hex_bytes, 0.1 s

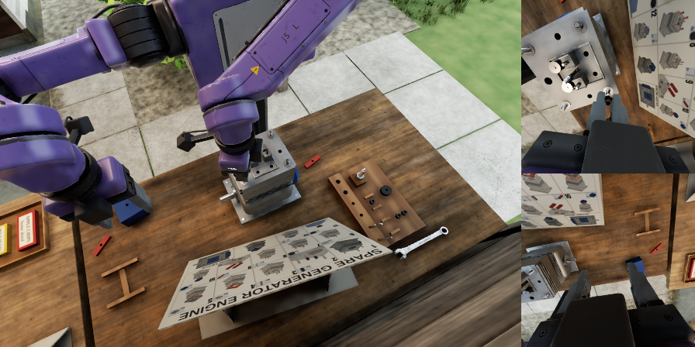R -251 414 144, 0 100 0, -91 0 -42, 60. L -58 492 256, 0 100 0, -12 0 -99, 12. Base. Camera 1539, -3 89 46, 100 4 0

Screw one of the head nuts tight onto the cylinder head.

8008008008008008005B7800800831800800800EA2800800800
